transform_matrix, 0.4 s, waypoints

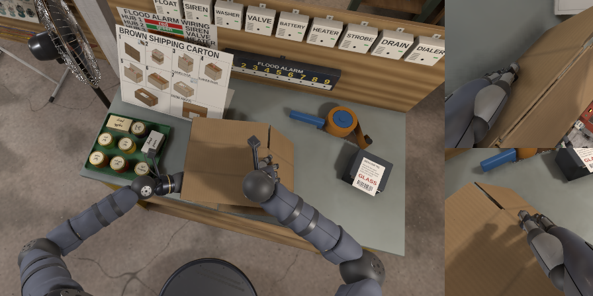R 522 26 169, 9 55 -83, 53 -73 -43, 25, tips 56 104 74, 26 143 96, 2 144 112, -17 145 97, -40 122 86. L 499 129 112, 37 -91 19, -38 4 92, 28, tips 56 -104 74, 26 -141 100, 5 -152 104, -16 -143 100, -40 -123 85. Base. Camera 262 6 992, 35 13 -93, 34 -94 -1
right matrix: 0.842 0.533 0.085 0.522 0.405 -0.729 0.552 0.026 0.356 -0.431 -0.829 0.169; gripper: 0.025; thumb: 0.056 0.104 0.074; index: 0.026 0.143 0.096; middle: 0.002 0.144 0.112; ring: -0.017 0.145 0.097; little: -0.040 0.122 0.086
left matrix: 0.846 -0.380 0.373 0.499 0.418 0.041 -0.908 0.129 0.330 0.924 0.193 0.112; gripper: 0.028; thumb: 0.056 -0.104 0.074; index: 0.026 -0.141 0.100; middle: 0.005 -0.152 0.104; ring: -0.016 -0.143 0.100; little: -0.040 -0.123 0.085
base: 0.000 0.000 0.000

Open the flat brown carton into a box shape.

right matrix: 0.850 0.522 0.070 0.536 0.363 -0.678 0.639 -0.044 0.381 -0.518 -0.766 0.193; gripper: 0.028; thumb: 0.056 0.104 0.075; index: 0.026 0.144 0.097; middle: 0.004 0.153 0.102; ring: -0.018 0.144 0.098; little: -0.040 0.122 0.085
left matrix: 0.871 -0.320 0.372 0.506 0.281 -0.296 -0.913 0.090 0.402 0.900 -0.168 0.103; gripper: 0.027; index: 0.026 -0.141 0.099; middle: 0.004 -0.152 0.103; ring: -0.017 -0.145 0.098
